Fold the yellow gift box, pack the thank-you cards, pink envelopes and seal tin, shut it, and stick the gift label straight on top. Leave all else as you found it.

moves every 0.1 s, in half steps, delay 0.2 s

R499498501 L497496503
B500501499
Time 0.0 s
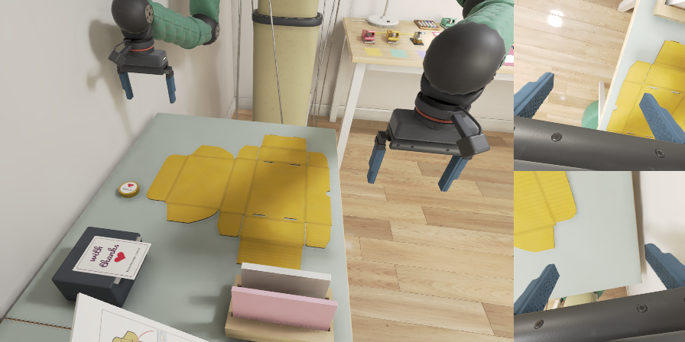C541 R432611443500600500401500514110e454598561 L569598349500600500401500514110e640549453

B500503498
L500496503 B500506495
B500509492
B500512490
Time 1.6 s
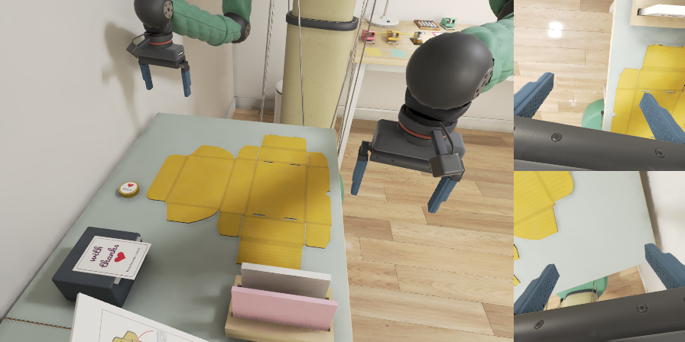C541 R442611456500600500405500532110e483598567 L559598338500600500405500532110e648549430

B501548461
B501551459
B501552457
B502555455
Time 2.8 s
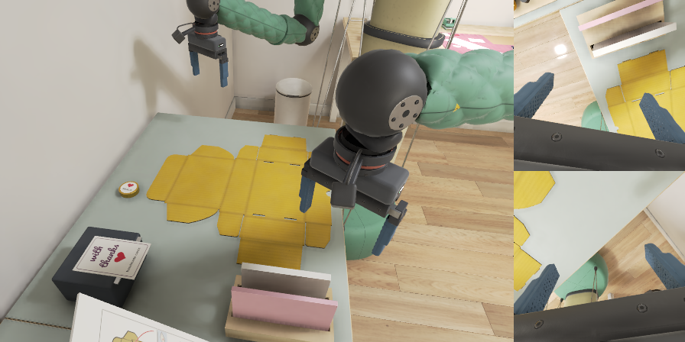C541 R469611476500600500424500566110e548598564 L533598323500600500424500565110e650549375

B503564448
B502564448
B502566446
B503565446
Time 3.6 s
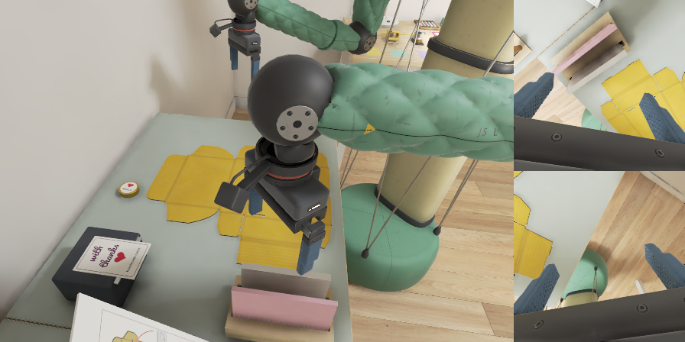C541 R495611484500600500448500585110e597598543 L510598319500600500448500585110e637549332

B503563449
B502562450
B502561450
B502560450
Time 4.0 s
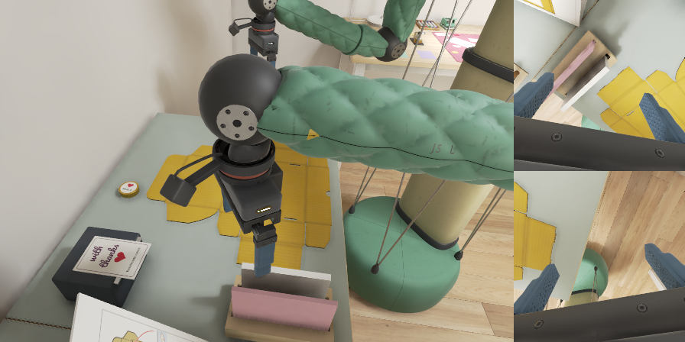C541 R509611484500600500461500592110e618598528 L498598319500600500461500592110e625549313

B502559451
B502558453
B502555455
B502554456
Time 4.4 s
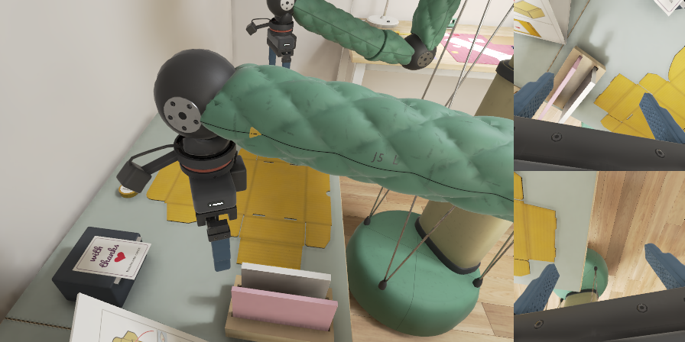C541 R521611484500600500475500597110e636598511 L487598321500600500475500597110e612549297

B501552458
B501550459
B501547461
B501546462
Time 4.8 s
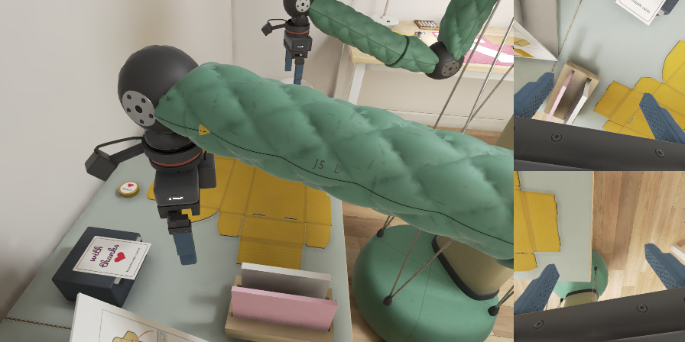C541 R532611481500600500487500599110e650598493 L478598324500600500487500599110e599549284

B501543465
B501541467
B501539469
B501535472
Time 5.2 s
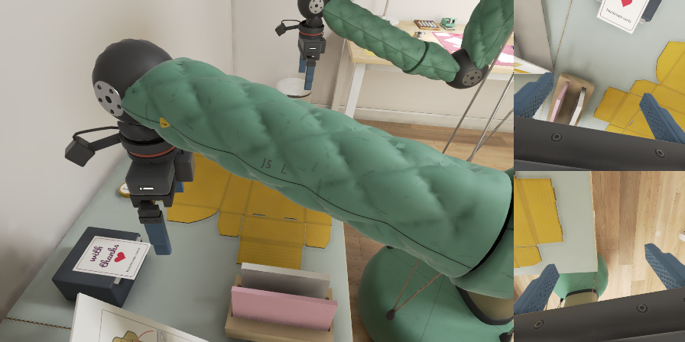C541 R541611478500600500498500600110e660598477 L470598328500600500498500600110e586549275

B500533473
B500530475
B500526478
B501524480
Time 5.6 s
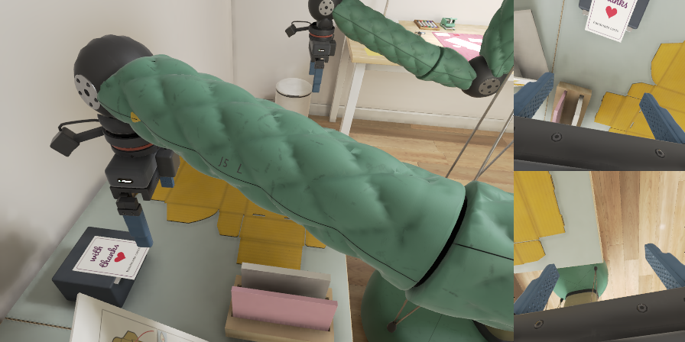C541 R548611474500600500506500600110e666598463 L465598331500600500506500600110e576549269

B500521483
B500518486
B500515488
B500512490
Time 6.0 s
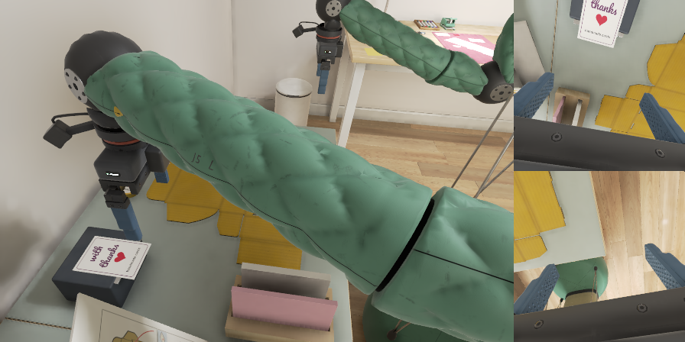C541 R552611472500600500512500599110e670598454 L461598333500600500511500599110e568549265

B500508493
B500505496
hold
hold
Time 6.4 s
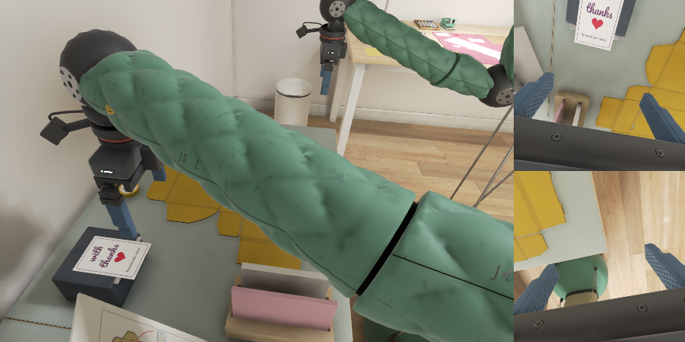C541 R554611471500600500514500599110e671598449 L460598334500600500514500599110e564549263

hold
hold
hold
Re490498510
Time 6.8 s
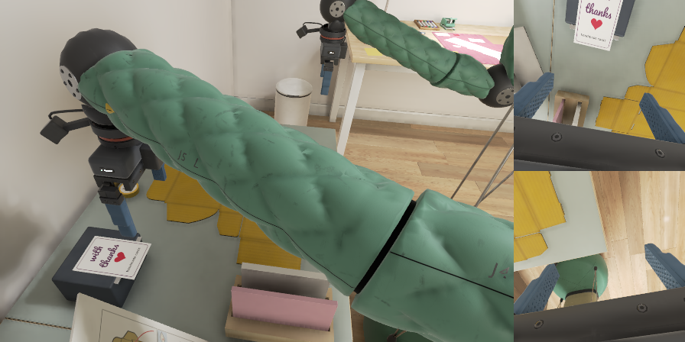C541 R554611471500600500514500599110e671598449 L460598334500600500514500599110e564549263

Re498496540
Re502490569
Re502486586
Re501482588
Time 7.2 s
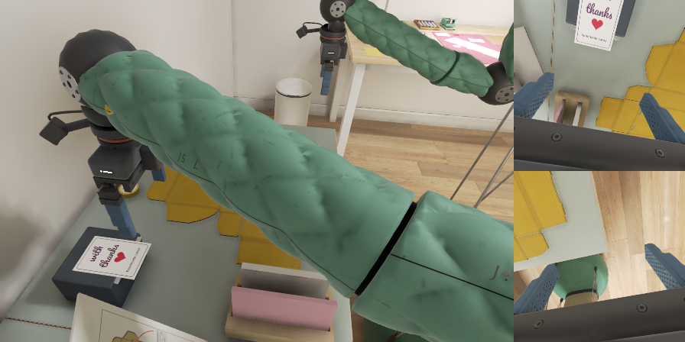C541 R554611471500600500514500599110e672597452 L460598334500600500514500599110e564549263

Re500480586
Re497476586
Re494474586
Re491472584
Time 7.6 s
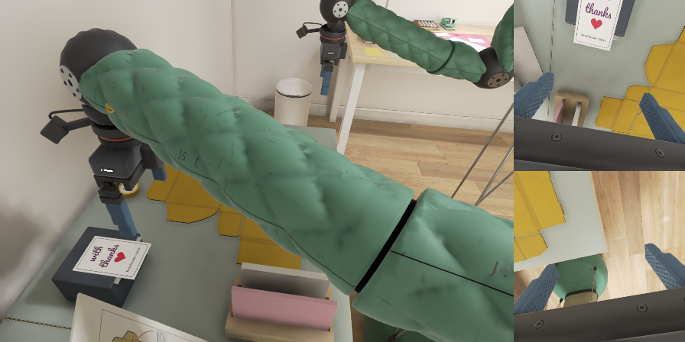C541 R554611471500600501514499599110e675594470 L460598335500600500514500599110e564549263

Re490468585
Re487466582
Re483464581
Re480460578
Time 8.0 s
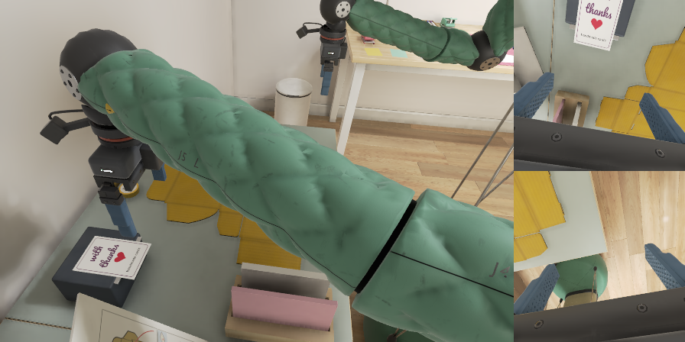C541 R554611471500600501514499599110e675588487 L460598334500600500514500599110e564549263

Re480458575
Re477454575
Re474454572
Re471450572
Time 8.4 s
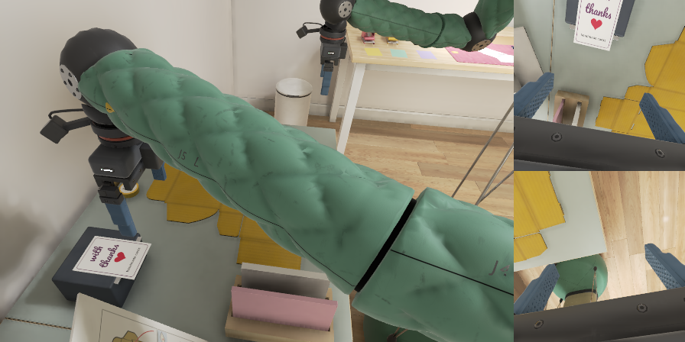C541 R554611471500600501514499599110e674580504 L460598335500600500514500599110e564549263

Re470450568
Re467448563
Re465448558
Re465448556
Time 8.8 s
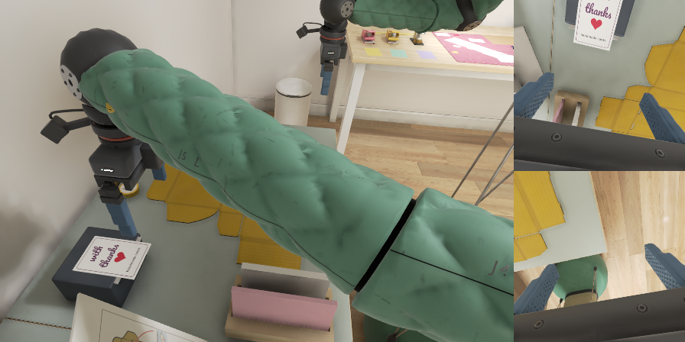C541 R554611471500600501514499599110e670569520 L460598335500600500514500599110e564549263

Re464448551
Re468458539
hold
hold
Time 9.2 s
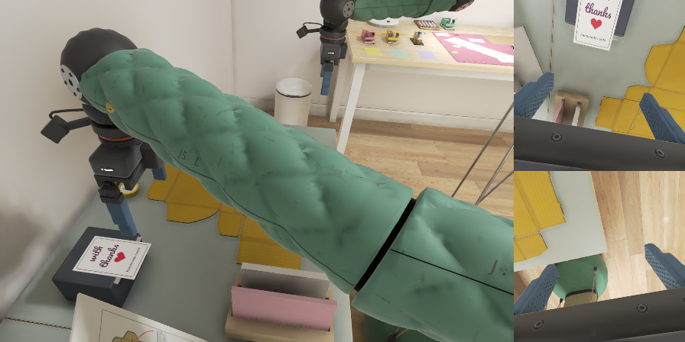C541 R554611471500600501514499599110e665557532 L460598335500600500514500599110e564549263

hold
R480504486500500500488 L523512508501500501485
R456510474501500501468 L546532522500500503460
R433518463500500503500 L565552533500500503500
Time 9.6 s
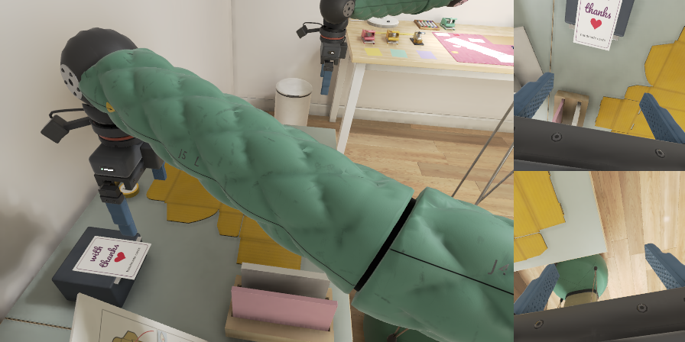C541 R554611471500600500514500599110e664554535 L460598335500600500514500599110e564549263

R417520456500500503473 L574556542501500504460
R409522453500500503500 L581562543501500504465
R407522449501500504480 L583564544500500503460
R409524450500500506500 L583564544500500503475
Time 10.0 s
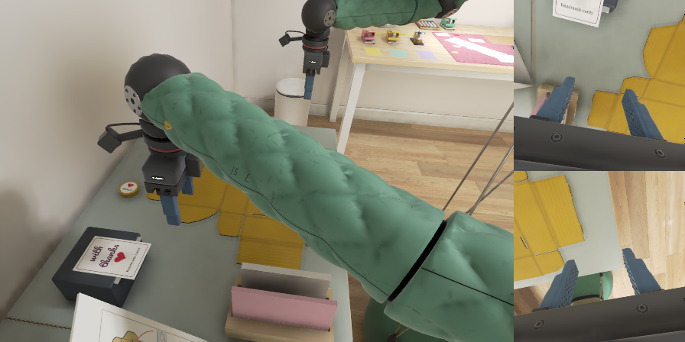C541 R539615464499600500514500599058e653561527 L473608342498600500514500599051e571555262

R410524452500500506480 L578562543501500504483
R413524454 L553570535
R415528456501500504490 L523578525501500501495
R423546467 L497572514
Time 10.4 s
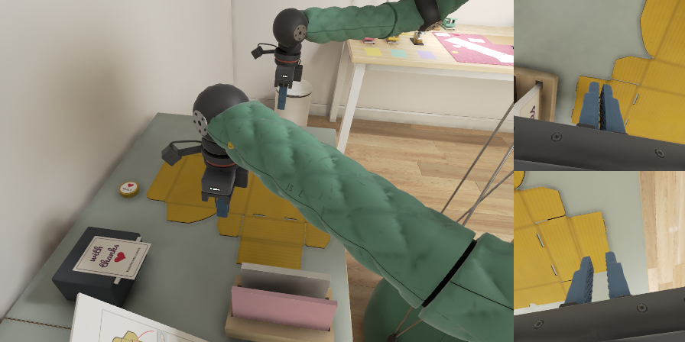C541 R519621454497600500514500599017e636568514 L489622352495600501514500599004e581564262

R435562481500500503495 L487558507
R459560493 L489528503
R476550499 L497508500
R493526501
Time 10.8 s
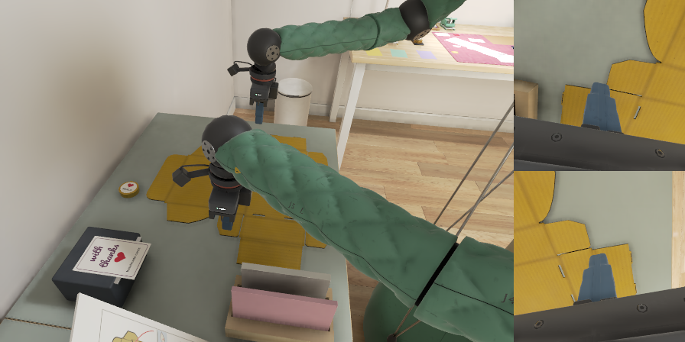C541 R504632448496600500514500599000e623570502 L488637355495600501514500599000e584568268

R501508501
hold
hold
hold
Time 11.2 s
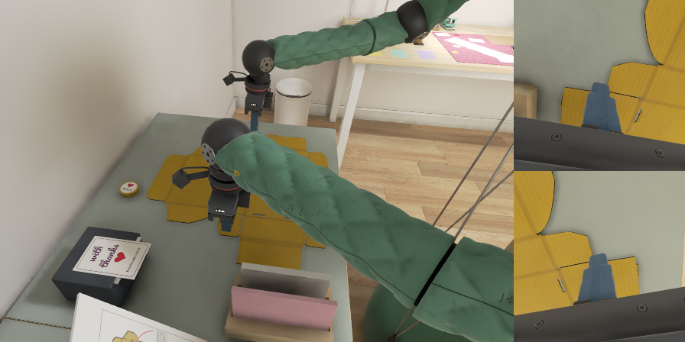C541 R502637448495600500514500599000e621571498 L488637354495600501514500599000e584568268

hold
L503496500
R503494500 L503494500
hold
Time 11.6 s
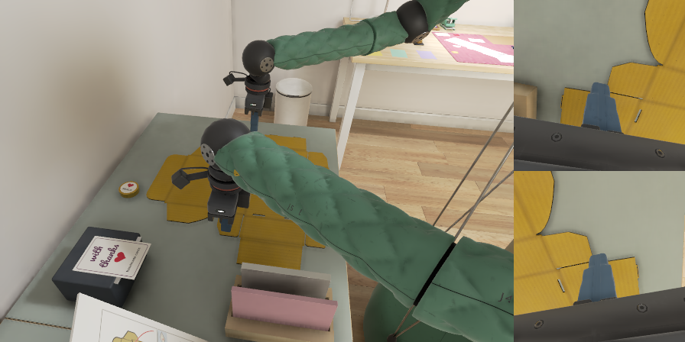C541 R502637448495600500514500599000e621572498 L488637354495600501514500599000e584568268

hold
hold
hold
R506522497e490500493 L508522500e494500511
R511546497 L514546500
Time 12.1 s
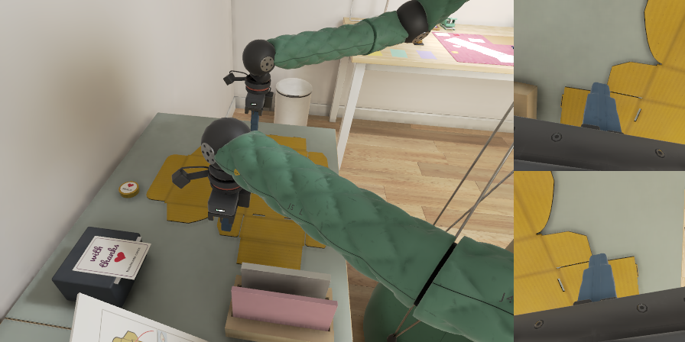C541 R502637448495600500514500599000e621571498 L488637354495600501514500599000e584568268

R514556497501500501500 L517556500
R516548496 L518546501
R524530498 L528530500
R538514501 L540516500
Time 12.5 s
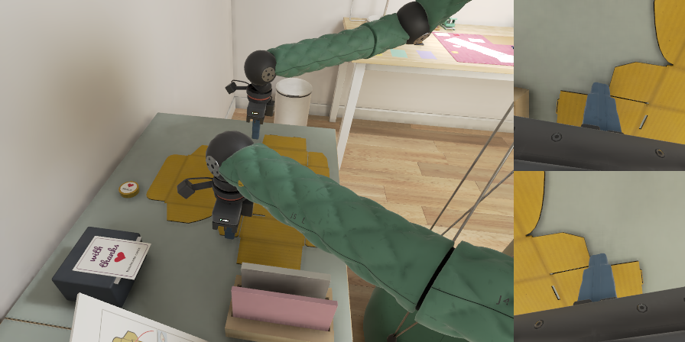C541 R504645447495600501514500599000e622573497 L490645355495600501514500599000e585570269

R555502501 L555502501
R572500501 L572500501
R581500500 L579500499
R581500500 L579500499
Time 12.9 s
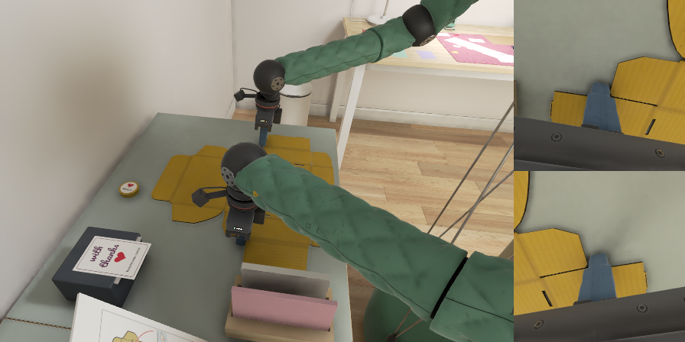C541 R510649447494600501514500599000e628574499 L497649355495600501514500599000e590572267

R576500499 L578500500
R576502502 L576500502e529506478
R569500501 L569500501
R558500501 L557500499
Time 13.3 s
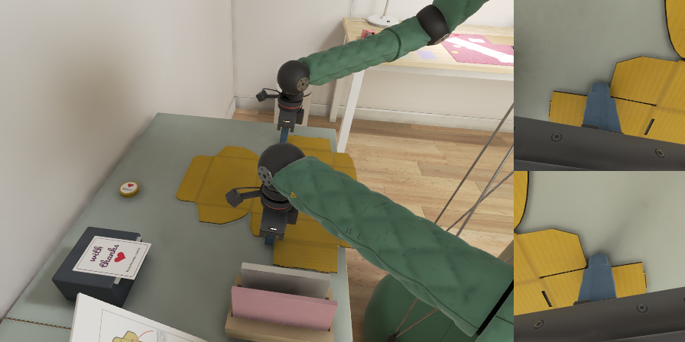C541 R526649447494600501514500599000e641575505 L513649355494600501514500599000e600574261

R535500498 L537500500
R514500500
hold
hold
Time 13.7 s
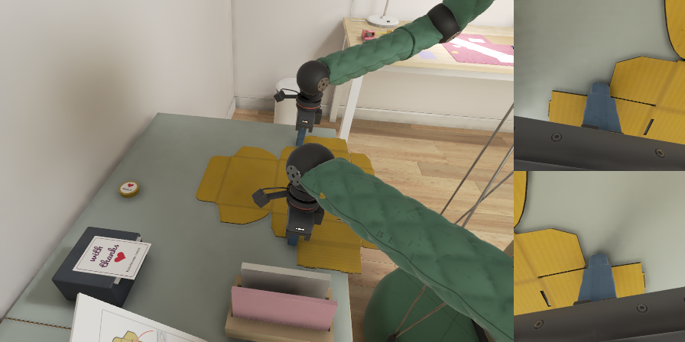C541 R538649447494600501514500599000e650575509 L525649355494600501514500599000e605575256

R492486503491498497500 L501484501500500506500
R482474507482498493500 L510472507502500513512
R475468509473498496500e480486512 L530474527503500523500
R473474505467498499500 L550484546505498530523
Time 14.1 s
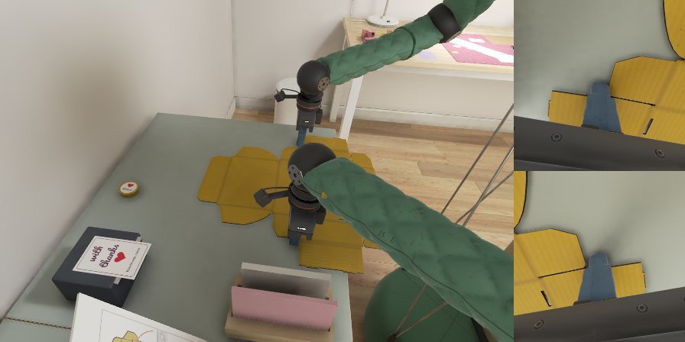C541 R537649447495600499514502599000e649575509 L525648355493600501514500599000e605575256

R473480502463500503500 L564490560505500535500
R475486500462500505500 L569490564505500538512
R476490502462500505500 L572490567506500540500
R473490502462500505500 L572490567508500541512
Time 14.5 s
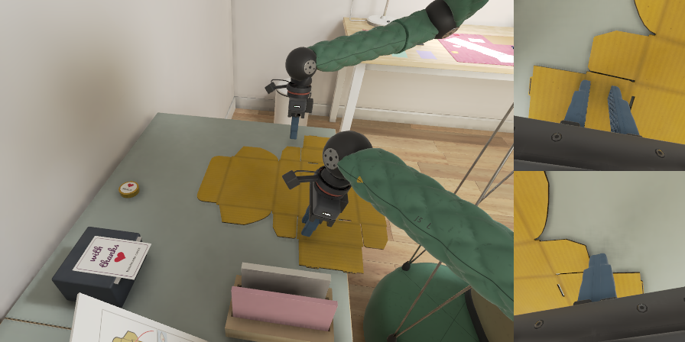C541 R532644449497597477513523596000e648573511 L533645363474597503514500599024e614577255

R475490500463500506500 L570490566506500540500e561528526
R475488500463500506500 L571490564506500540511e558528532
R475488500463500506500 L569488564506500540500e560528536
R475486500463500506500 L569490561506500537505e561526537
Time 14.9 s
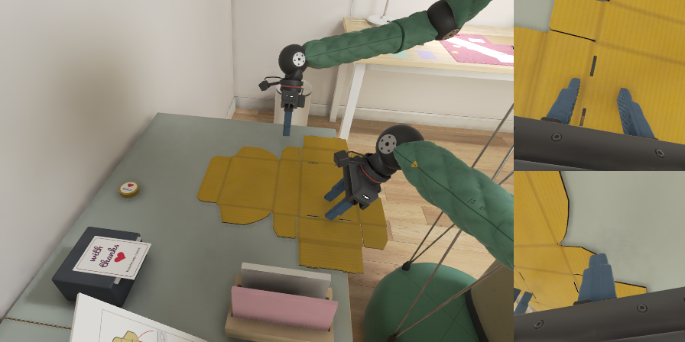C541 R526642449494587452512549587000e649573510 L548643377449586507514500599048e628583259

R477486500463500506500 L556502549503500528500e546520536
R477486500463500506500 L541516535502500518500
R477488497462500505500 L521528521502500510500
R479490493463500506500 L510532510
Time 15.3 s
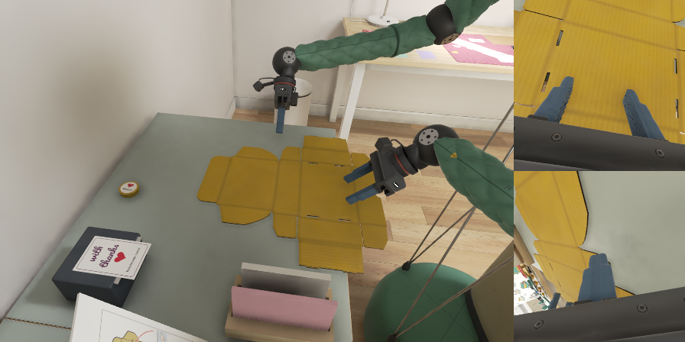C541 R521640450491571430509570571000e648576506 L561642390430570509514500599064e640588266

R484492487463502506500 L503528503
R491494483465502505500 L500520500
R493496482462500505500 L501512499
R493496482463500506500
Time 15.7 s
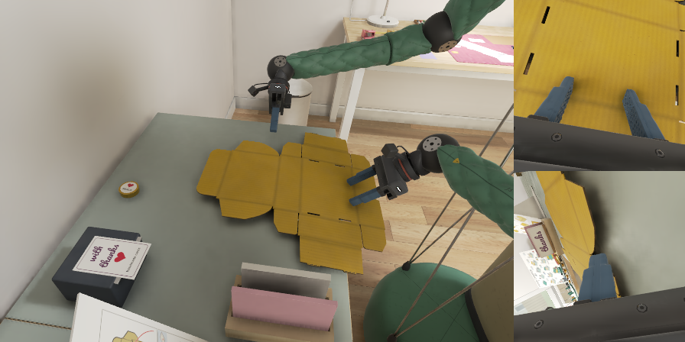C541 R516638449488550414506587549000e645580499 L564648393426567510513500599064e644590270

R493496485470500505500
R494496486479500502500
R494494472490500502500
R494496455
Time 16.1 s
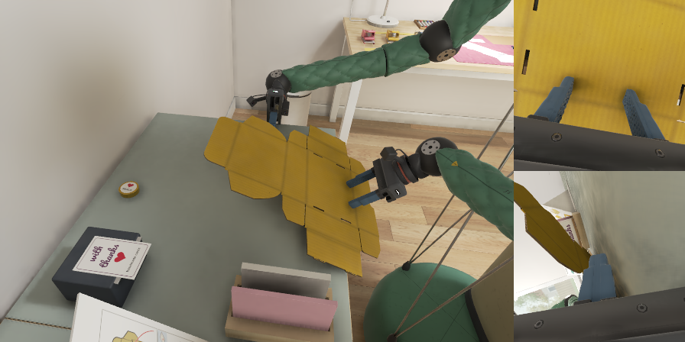C541 R515638446487526404503597525000e641583490 L564650393427567510514500599064e644590270

R494496432
R492496425500500500500
R494496432
R495496448 L499496499501500501500
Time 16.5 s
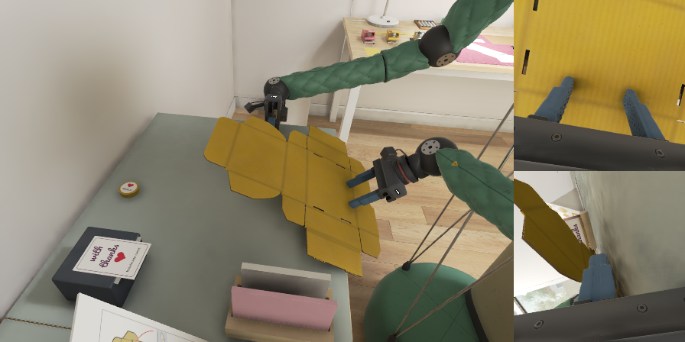C541 R513638437487521403502598521000e640585484 L564650393427567510514500599064e644590270

R497498472 L499488499501500507500
R500498489 L496476499502500516500
L493468501502500518500e496498496
L486466503502500518500
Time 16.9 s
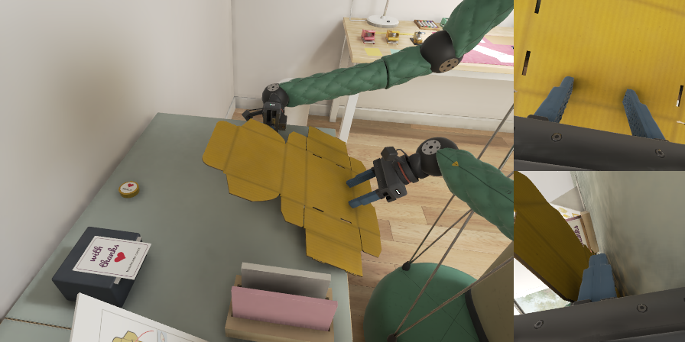C541 R512638426487521403503598521000e639587479 L564649393425566510513500599064e644590270

L466468503502500513500
L448476505
L448486505e461500512
L460498503
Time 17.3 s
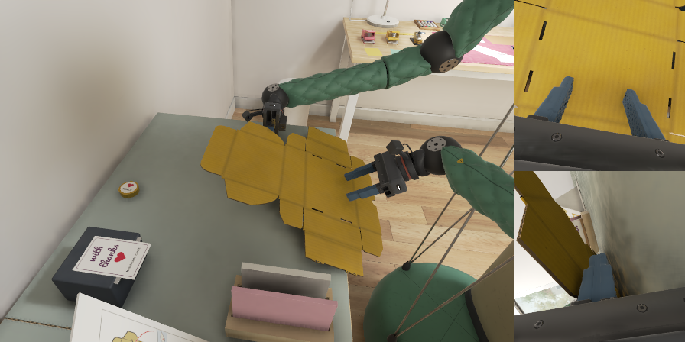C541 R512638426487521403503598521000e639587479 L560643394418557511513500599064e643590270

L479514502
L492526500
L497532500
L499530499
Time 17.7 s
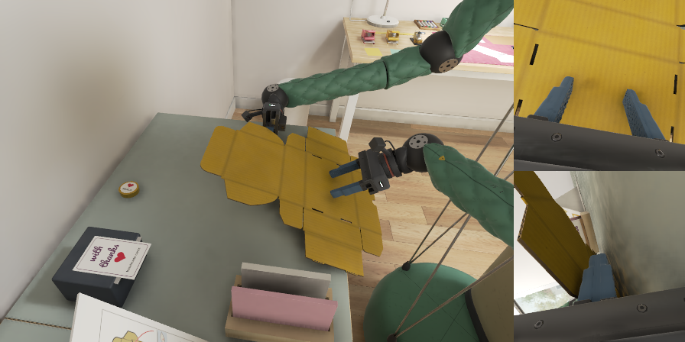C541 R511638426487521403503598521000e639587479 L551643395418556511513500599064e638590272

L501526499
hold
hold
hold
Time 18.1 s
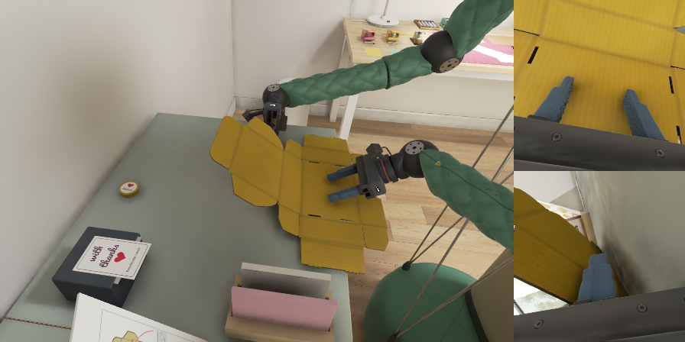C541 R512638426487521403502598521000e639587479 L551646396417555511513500599064e638591274

hold
hold
R520482494497498500500
R538470490
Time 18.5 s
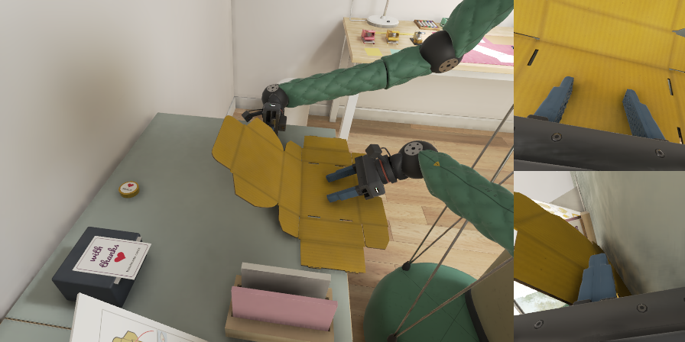C541 R511638426487521403503598521000e639587479 L550647396417554511513500599064e638591274

R556474488e554506519
R568484488501500499500
R575498489507500499500
R573506488513500498500
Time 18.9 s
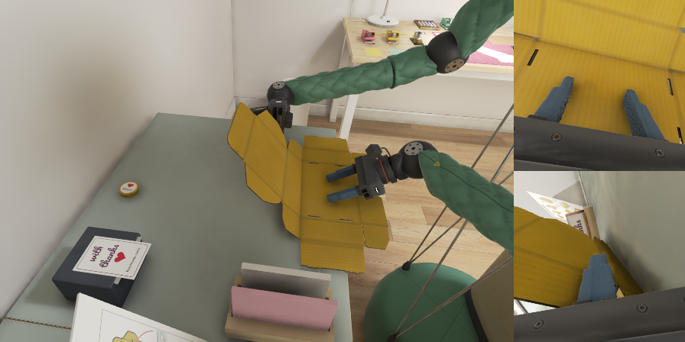C541 R517634425487520403502598520000e646588481 L550647396417554511513500599064e638591274

R565508491518500498500
R559506491520500497500
R552504492523500497500
R547508492525498497500
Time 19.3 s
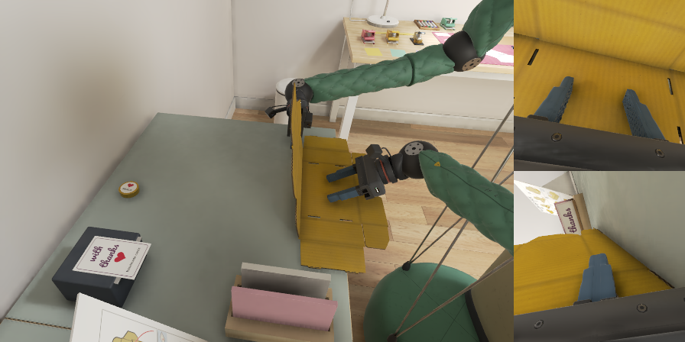C541 R531635423487528405504596528000e660588486 L550647396417554511513500599064e638591274

R541510492525498497500
R540512494523500497500
R535512495520500497500
R528510497517498497500
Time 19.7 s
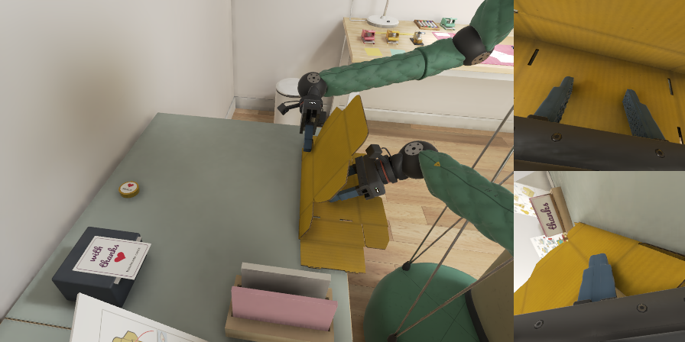C541 R540636422488544411505590544000e668586493 L550647396417554511513500599064e638591274

R518508496511498497500
R507504499
R490496502497498497500
R469492503493500499500
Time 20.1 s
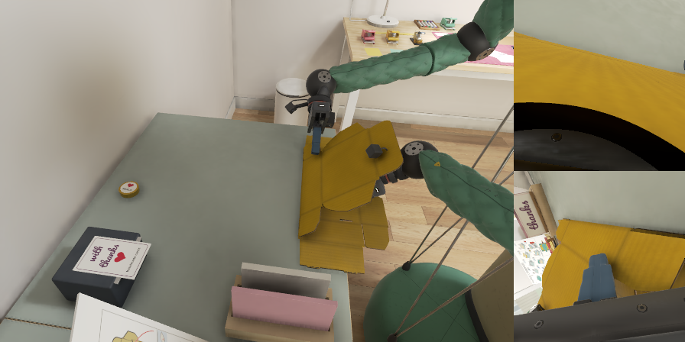C541 R545638422488554417506584554000e671584496 L550647396417554511513500599064e638591274

R445492508493500501500
R431496508
R441502506
R458510506
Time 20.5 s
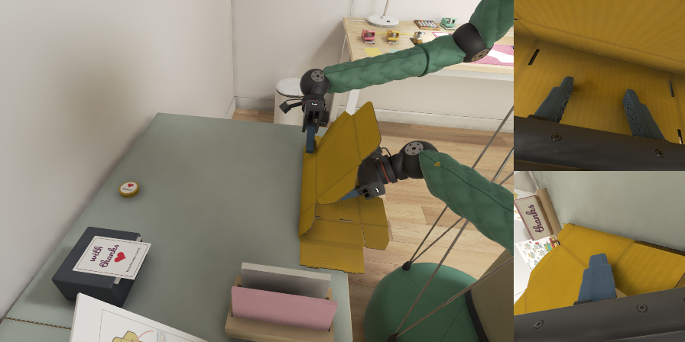C541 R539637423489551415507586550000e666585495 L550647396417554511513500599064e638591274

R480514514507496496500 L503516494498500487500
R495512523514492491500 L503516494497500477500e477496500
R500514534520490488500 L501516496495500470500
R500520540522488488500 L499516496495500465500
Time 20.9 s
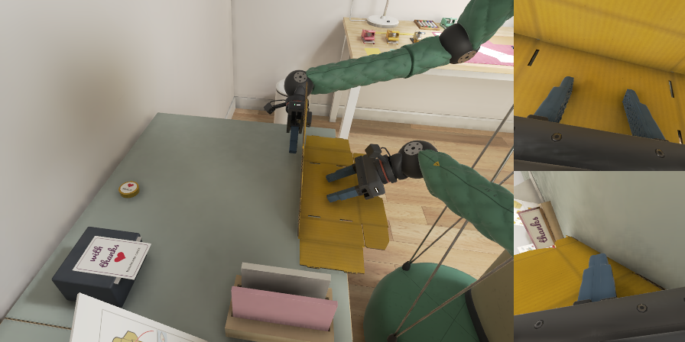C541 R529639425491552415507586551000e656585493 L550647396418556511513500599064e638591274

R498520542525488488500 L501516496495500462500
R502516538524488487500 L501516496494500460500
R512506531520492491500 L501516496494500460500e462498513
R526494519516498498500 L501516496495500462500e459498516
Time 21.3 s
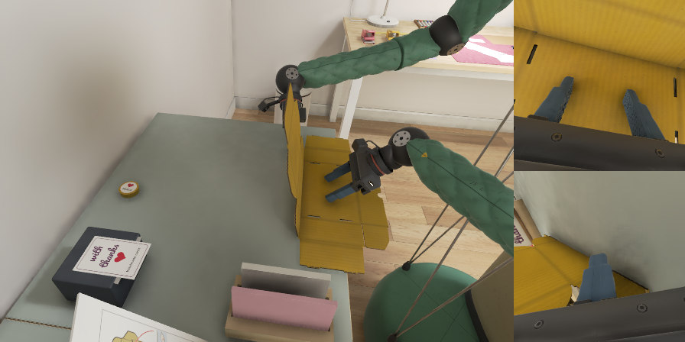C541 R529644433502564423509576564000e648580499 L550647396432573509513500599064e633590275

R548482505514504505500 L501516496495500465500
R562470494514510508500 L501516496495500465500
R560468472513514513500 L501516496495500465500
R549472453514512514500 L501516496495500465500
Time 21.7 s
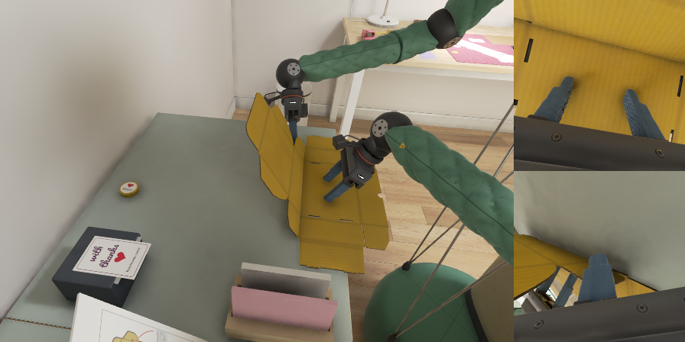C541 R532644437506572431509568572000e651577505 L549647396451587507514500599064e626590277

R529482436517508508500 L501516496495500465500
R510488429517504503500 L499516496494500466500
R494496435514500500500 L499516496495500473500
R488500446510500498500 L499514496497500480500
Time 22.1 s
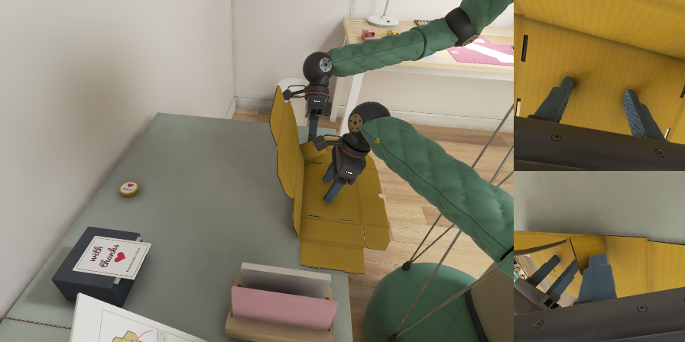C541 R544638429493580441510559580000e663577507 L550648396478597503514500599064e620590282

R488502469 L500514497498500490500
R497498489 L500512497
R504486513
R507474530
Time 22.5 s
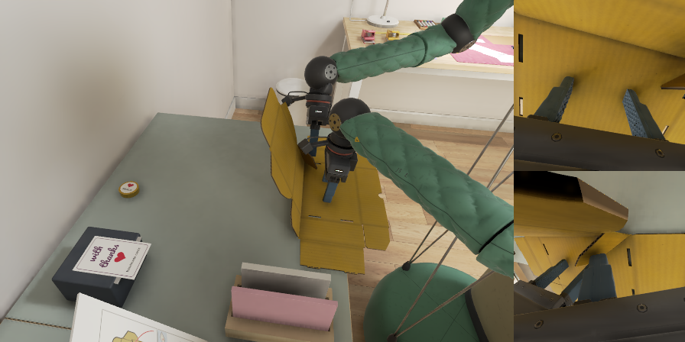C541 R542638419493585447511553584000e659580502 L550648396494600501514500599064e616590286

R506460548
R508454555
R506458548
R505468535
